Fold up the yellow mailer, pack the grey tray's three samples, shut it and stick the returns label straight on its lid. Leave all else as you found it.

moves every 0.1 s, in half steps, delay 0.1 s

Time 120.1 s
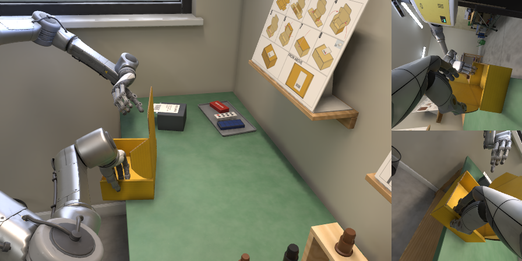C530 R447658437517599501490501600004t517539634i525559635m507559635r488559632e452601325 L448631509551560439546540579069t512492634i525406635m507407635r489406631e356576564

Rt503528488 L572498516498530502500
Rt503528488r500495498 L578500507500528500500
Rt503528488m499493497 L562500484502520500500
Rt503528488 L532500453
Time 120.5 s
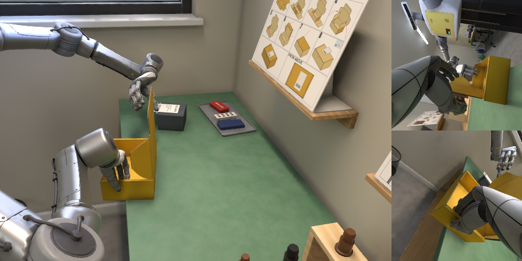C530 R447658437517599501490501600004t517539634i525559635m507559635r489559631e452601325 L460631512538558428560543567069t512492634i525406635m507407635r489406631e379582554

Rt503528488 L495500444502496500500
R496498499t503528488 L463500457502484500500
Rt503528488r500494497 L445500468500474498500e415486546
Rt503528488 L442500470500468498500
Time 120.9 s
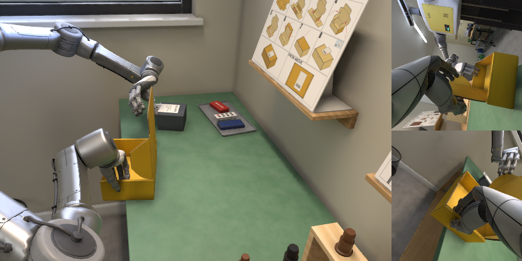C530 R447658437517599501490500600004t517539634i525559635m506559635r489559631e452601325 L460631502540560430558542570069t512492634i525406635m507407635r489406631e379582554

Rt503528488 L450498461500464500500
Rt503528488r500494497 L460498449498464500500
Rt503528488 L472498436498468500500
Rt503528488i497486494r500494497 L482498428498476500500
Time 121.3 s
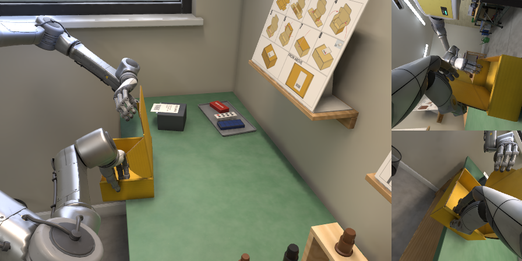C530 R447658437517599501490501600004t517538634i525558635m506559635r489559631e452601325 L452631494556560443539542582072t511494633i525406635m507407635r489406631e360579562

Rt503529488m500494497 L497500424498484500500t501495501
Rt503529488i497488495r500495498 L513500425t501493501
Rt503529488r500496498 L516500440t501491501
Rt503529488 L508500467t502488501
